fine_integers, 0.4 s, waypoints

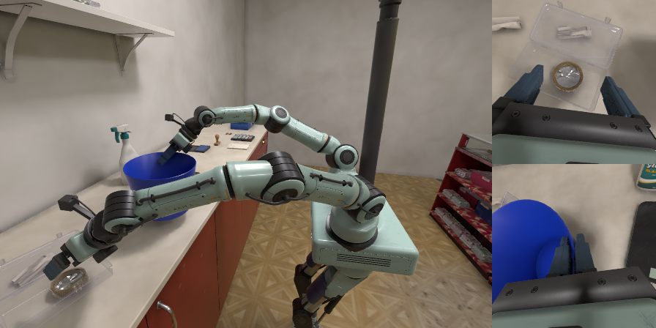R 632 131 184, 61 42 -68, 40 -90 -19, 12. L 618 506 92, 73 1 -68, -9 -99 -10, 94. Camera 154 785 486, 22 -90 -39, -97 -24 1
63203,13145,18380,-25667,-4377,-10398,1167,61846,50604,9153,-28176,1922,-12322,9358

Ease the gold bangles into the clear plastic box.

64218,13467,13716,-25957,-3293,-10063,0,57271,48238,13679,-28207,1927,-12293,9358
